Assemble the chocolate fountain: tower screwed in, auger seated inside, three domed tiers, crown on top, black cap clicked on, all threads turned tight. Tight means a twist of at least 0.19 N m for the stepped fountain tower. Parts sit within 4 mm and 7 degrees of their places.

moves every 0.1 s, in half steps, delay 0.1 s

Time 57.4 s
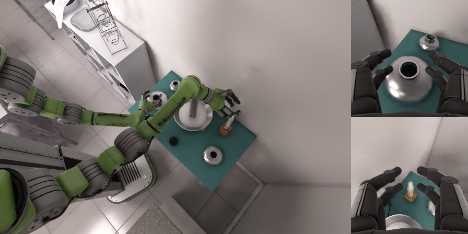C569 R563682326581557489486500401028t519478647i518522647m482522646r482478646e456657280 L460745378530544584594500466068t518542647i518458647m482458647r482542647e368690325

R503508495
hold
hold
hold
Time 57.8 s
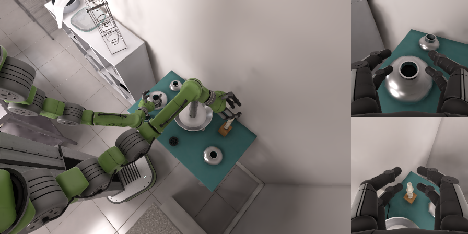C569 R564684325581557489487500401028t519478647i518522647m482522646r482478646e457658280 L460745378530544584594500466068t518542647i518458647m482458647r482542647e368690325

hold
hold
R498498501
R498498501
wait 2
R508516498501500502500
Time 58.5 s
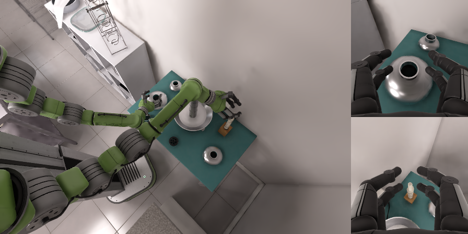C569 R565684325581557489487500401028t519478647i518522647m482522646r482478646e457658280 L460745378530544584594500466068t518542647i518458647m482458647r482542647e368690325

R517536495
R519544494
R513540496t500503500i500497500m500498500r500502500
R505528496t500505500i500495500m500495500r500505500
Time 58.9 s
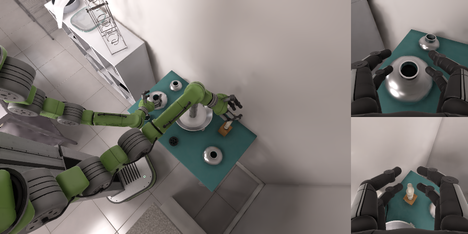C569 R568692325581558489487500401028t519478647i518522647m482522646r482478646e459658280 L460745378530544584594500466068t518542647i518458647m482458647r482542647e368690325

R501514497t500505500i500495500
Rt500505500i500495500m500495500r500505500
Rt500505500i500495500m500495500r500505500
R497500497t500505500i500495500m500495500r500505500
